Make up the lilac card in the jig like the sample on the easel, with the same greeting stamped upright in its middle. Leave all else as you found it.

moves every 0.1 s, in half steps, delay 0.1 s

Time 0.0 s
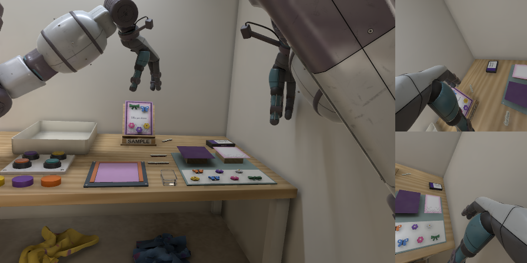C511 R553521435500600500539500592119t521486652i530630654m506630655e576534324 L458514505499600499461499408119t521514652i530370654m506370654e359524447

hold
B496501503
B484503511
B468505521
B454507531
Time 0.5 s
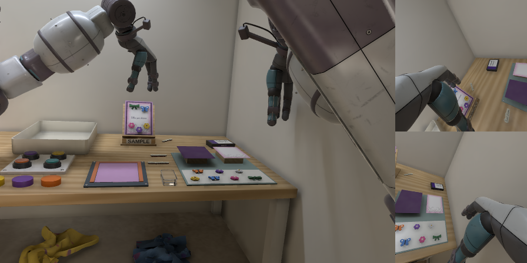C511 R550522436499600499537501593119t521486652i530630654m506630655e575534324 L454515503499600499463498407119t521514652i530370654m506370654e357524444

B444509537
B440510539
B443509538
B451507533
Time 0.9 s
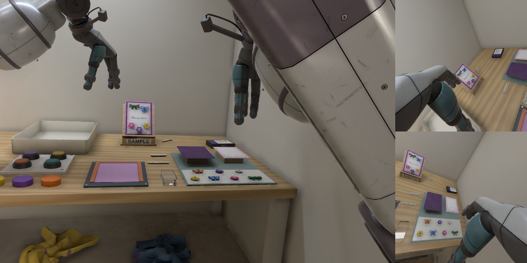C511 R526521425500600500527500596119t521486652i530630654m506630655e565534319 L423514482500600499472499404119t521514652i530370654m506370654e336524417

B464505525
B479503514
hold
hold
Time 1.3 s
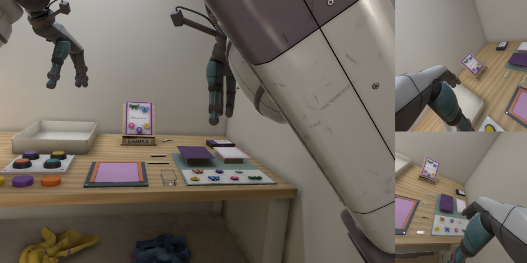C511 R513521417500600500521500598119t521486652i530630654m506630655e557534314 L407513469500600500478500402119t521514652i530370654m506370654e321524395

hold
hold
hold
hold
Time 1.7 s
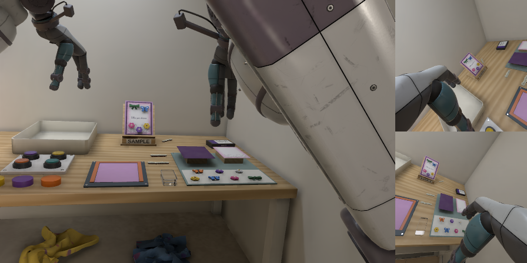C511 R514522419500600500521500598119t521486652i530630654m506630655e557534314 L409515471500600499478499402119t521514652i530370654m506370654e322524395

hold
hold
hold
hold
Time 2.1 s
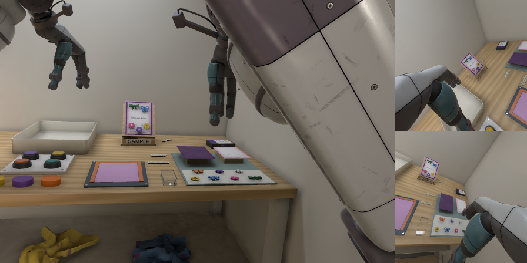C511 R514522419500600500521500598119t521486652i530630654m506630655e557534314 L408514470500600499478499402119t521514652i530370654m506370654e321524395

R478512491500482500500 L526508501500508500500t500499500i500501500m500502500
R455526482500464500500 L555520505500518500500t500495501i500505501m500505500
R431544474500444500500 L589532510500530500500t500492501i500507501m500505500
R418554468500432500500 L605538515500536500500t500492501i500507501m500505500
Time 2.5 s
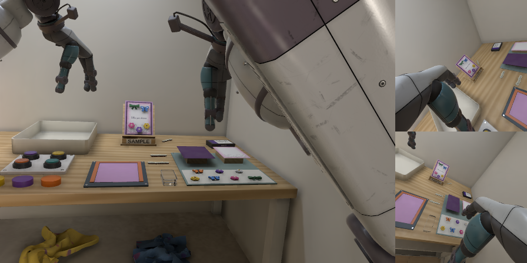C511 R508525417500600500505500600119t521486652i530630654m506630655e558533311 L415517471499600499471499404116t522510653i530374654m506373654e324525396

R410570464501426502500 L618542515500540500500m500505500
R408582463501424502500 L621542516502540499500t500499500i500501500m500501500
R410596464499426503500 L620544514501540497500t500495501i500503500m500501500
R416600469499432503500 L621544516501540497500t499500500i500500499m500502500
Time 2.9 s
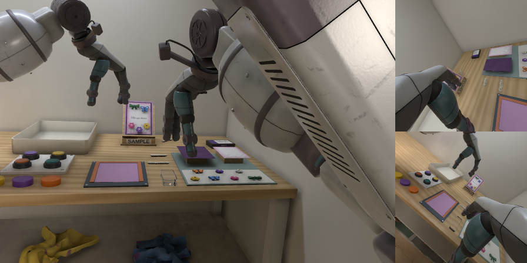C511 R490539410502600500455501589119t521486652i530630654m506630654e560532303 L439525474498600499445499416105t522504653i530380655m506377654e337527402

R434584475499446504500e490508484 L621544516501542497500t500497500i500501500m500502500
R451562482501462504500 L623542515501542497500t500493501i500503501m500503500
R472534489501478504500 L620544514501540497500t500502500i500499500m500501500
L620544514501540497500i500499499
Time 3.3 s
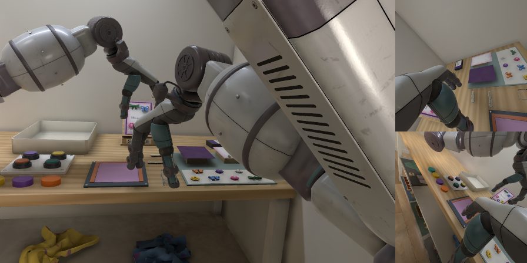C511 R478554405501600500428500569119t521486652i530630654m506630655e558533300 L463534477499600500424499435097t521498654i530382655m506380654e352526408

R499502498 L621544516501540497500t500505499i500498499
R500500500500500500500 L623542515501540497500
L618542515501540497500
R501500502 L610538515501538497500
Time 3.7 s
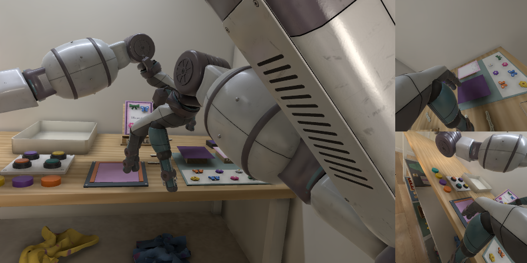C511 R477555404500600500426500567119t521486652i530630654m506630655e558533300 L488543480499600500409499459103t521504653i530380654m506380654e370523414

L587532511501530497500
L562524507501520497500
L534512505501510497500
hold
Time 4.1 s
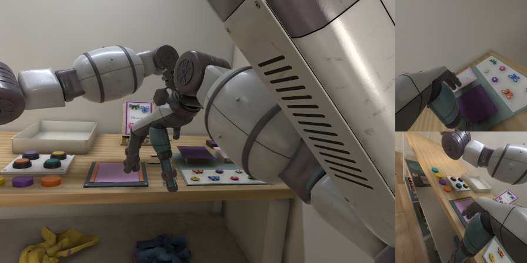C511 R477555405500600500426500567119t521486652i530630654m506630655e558533300 L505549482499600500402499478103t521504653i530380654m506380654e387518417

L503500501
hold
hold
hold
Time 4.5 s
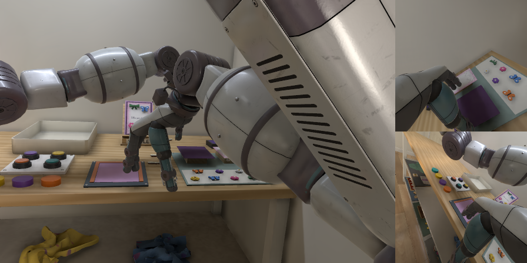C511 R477555405500600500426500567119t521486652i530630654m506630655e558533300 L505549482500600500402500478103t521504653i530380654m506380654e388518417

R488496496 L492524496
R478494493500498500500 L487548492
R481494494 L487562492
L495550498
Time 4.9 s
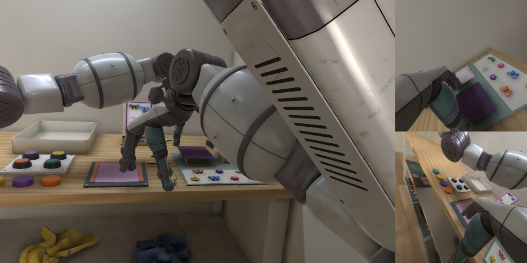C511 R475554404500600500426500567119t521486652i530630654m506630655e557534300 L503555481500600500402500478103t521504653i530380654m506380654e386520416

L500540500
L502532499
L502516499
hold
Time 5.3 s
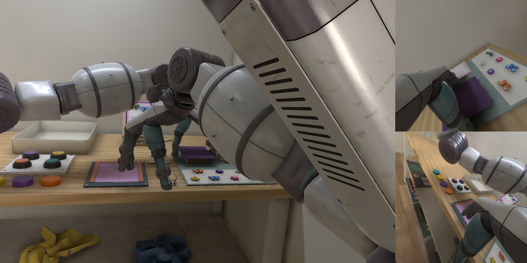C511 R474554404500600500426500567119t521486652i530630654m506630655e557534301 L503562481501600500402501478103t521504653i530380654m506381654e386523413

R500502500
Lt500498500i500503500m500502500
Lt500495500i500506500m500506500
L500506500t500492500i500506500m500509500
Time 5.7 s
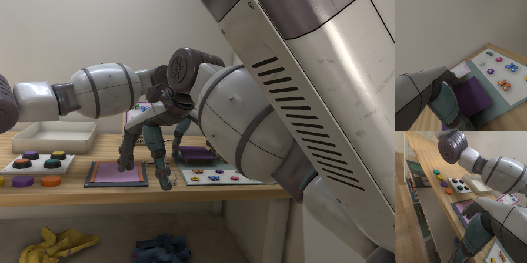C511 R474554404500600500426500567119t521486652i530630654m506630655e557534301 L503562481501600501402502478100t521502653i530382654m506381654e385524413

Lt500495500i500506500m500506500
Lt500496500i500501500m500505500
Lt500499500i500503500m500500501
Lt500495501i500505501m500501501
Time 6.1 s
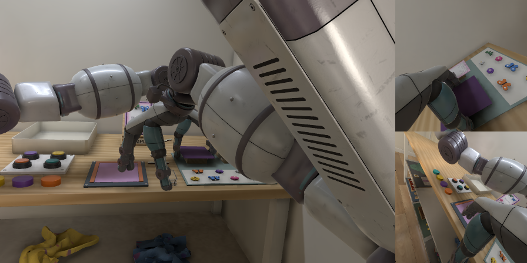C511 R474554404500600500426500567119t521486652i530630654m506630655e557534301 L503563481500600500402500478089t522497653i530386654m506389654e386524413

Lt500493501i500507501m500501500
hold
Lm500502500
Lt500494500m500501500
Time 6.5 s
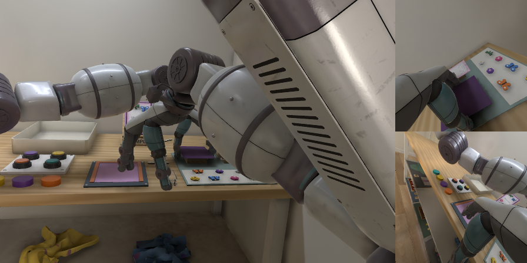C511 R474554404500600500426500567119t521486652i530630654m506630655e557534301 L503563481500600500402500478087t522495654i530387654m506390655e386523413

hold
hold
hold
hold
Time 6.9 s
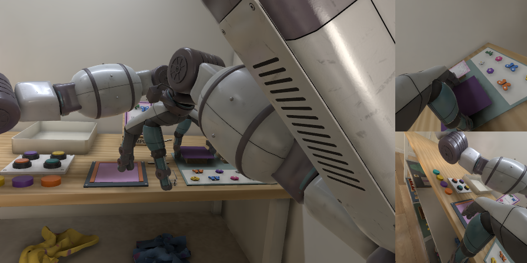C511 R474554404500600500426500567119t521486652i530630654m506630655e557534301 L503563481500600500402500478086t522495653i530387654m506390655e386523413

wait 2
L500486500
L500472500
L500462500
L499462498t500495500i500505500m500503500
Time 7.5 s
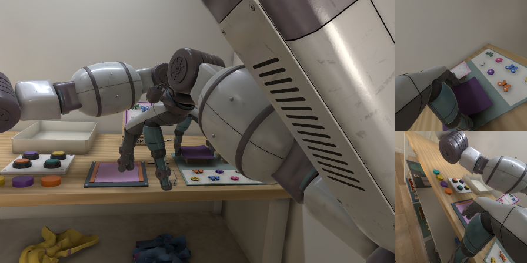C511 R474554404500600500426500567119t521486652i530630654m506630655e557534301 L503560481500600500402500478082t522493654i530390655m506391655e386523414

L496458495t500497500i500504500m500504500
L488458490i500504500
L464470472503500501500m500502500
L441482453
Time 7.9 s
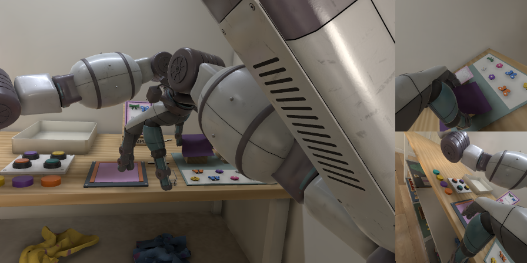C511 R474554404500600500426500567119t521486652i530630654m506630655e557534301 L502551479500600501402500478074t521489654i530394655m506394655e382522415

L425494440503500501500t500499500m500501500
L420496438503500501500i500501500
L420500438504500501500
R500500500 L422502437503500501500t501500500
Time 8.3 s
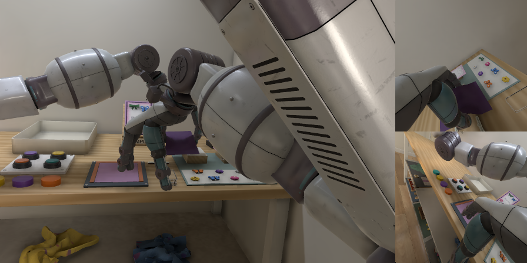C511 R474554404500600500426500567119t521486652i530630654m506630655e557534301 L489549469500600503402500478074t521489654i530395655m506395655e369527410

L422504437503502503500
L422506437503502503500
L424510438503500503500
L427514439503500501500
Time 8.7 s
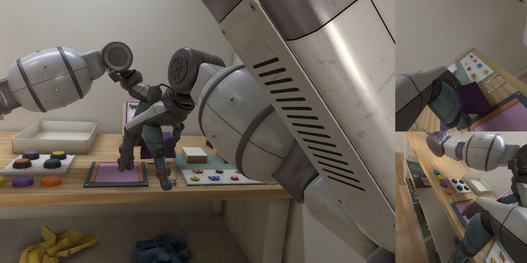C511 R474554404500600500426500567119t521486652i530630654m506630655e557534301 L473550457499600507402501478074t522490654i530395655m506395655e352531403

L428516441503500501500t499500500
L431518444
L440518452501500502500
L455514463501500502500i500500499
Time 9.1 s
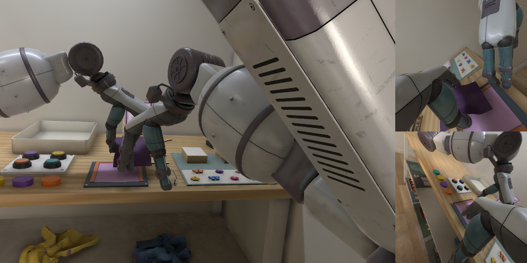C511 R474554404500600500426500567119t521486652i530630654m506630655e557534301 L458552445499600510402501478075t521490654i530395655m506395655e335533393

L475508477501500502500t500499500
L491504493
Li500501501
Lt501499500i500501501
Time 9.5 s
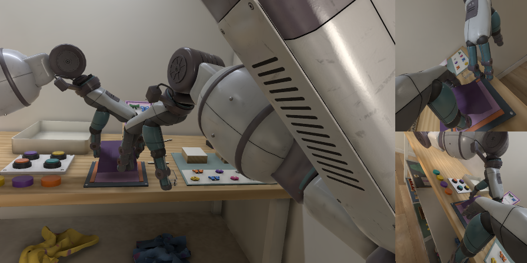C511 R474554404500600500426500567119t521486652i530630654m506630655e557534301 L452554440498599510402500478076t521490654i530394654m506395655e328534388

L500500500
hold
hold
hold
R488508509 L501518496486498497500
